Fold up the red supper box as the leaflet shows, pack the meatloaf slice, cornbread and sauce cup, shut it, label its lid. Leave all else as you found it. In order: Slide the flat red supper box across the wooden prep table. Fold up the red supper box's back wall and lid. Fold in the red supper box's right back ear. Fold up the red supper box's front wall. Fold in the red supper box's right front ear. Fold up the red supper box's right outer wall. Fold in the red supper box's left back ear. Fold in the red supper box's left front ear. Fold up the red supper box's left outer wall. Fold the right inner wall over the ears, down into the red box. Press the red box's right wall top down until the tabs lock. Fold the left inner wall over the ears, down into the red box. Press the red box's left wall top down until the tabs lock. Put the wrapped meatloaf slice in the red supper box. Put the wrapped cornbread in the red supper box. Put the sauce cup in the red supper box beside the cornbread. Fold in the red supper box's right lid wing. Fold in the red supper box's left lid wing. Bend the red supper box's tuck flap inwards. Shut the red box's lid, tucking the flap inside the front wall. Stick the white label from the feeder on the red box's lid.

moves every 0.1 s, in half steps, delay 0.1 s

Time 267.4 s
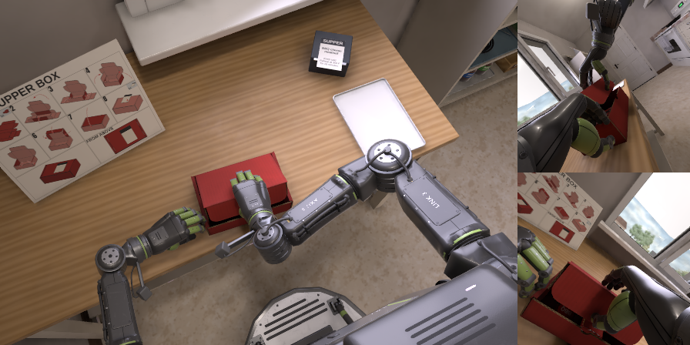C568 R493746332489595530467468589057t515516624i521588626m504587625r488595622l473586609e572697334 L464760316552579532433561458027t515476624i521438624m504430625r488429621l472428609e446725225

Rm500496500 Li500490502
R500504500i500498500 L502504496498500504500
Ri500498500m500496500 L504508497497500505500i500494501
R501504498t500505500 L504508497i501495501
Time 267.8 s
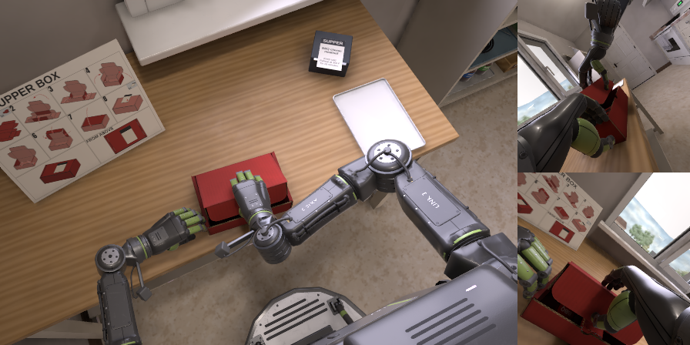C568 R493746332489595531467468589055t515516624i521587626m504586625r488595622l473584609e572698334 L464760315550581532432559457029t515476624i521433624m504430625r488429621l472428609e446725224

Rl500499500 Li501494501
Rt501506499m500496499
Li501495501
hold
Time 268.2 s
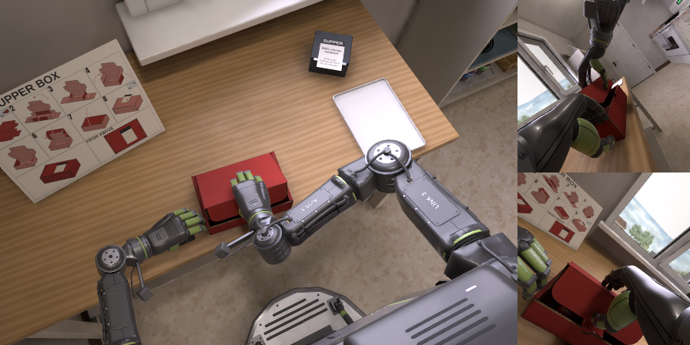C568 R493746332489595531467468589054t515517624i521587626m504585625r488595622l473583609e572698334 L464761315550581532431559457030t515476624i521431625m504430625r488429621l472428609e446725224

R501506498507502503500 Li500495502
R500508500515502507500
R500510500516502508500i500498500m501496500 Li500495501
R502508501517502506500 Li500495501
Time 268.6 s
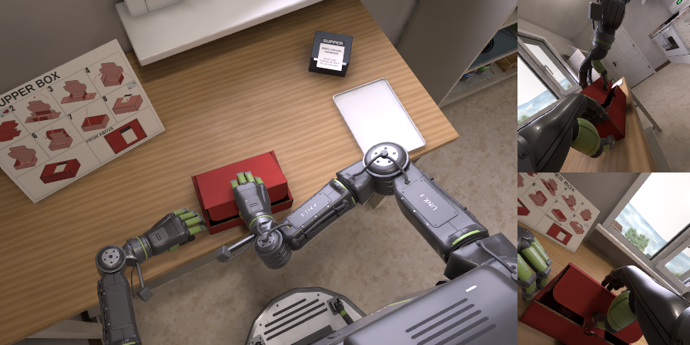C568 R493748333486591540470458586052t514518624i521586626m504585625r488595622l473583609e571699333 L464761315550581532431559457031t515476624i521429626m504430625r488429621l472428609e446725224

R503508499515500505500i500498500m500496500l500499500
R502508496511500505500
R502510496507500503500t503504500i500498500m500496500 Li500498500
R502510496505500503500
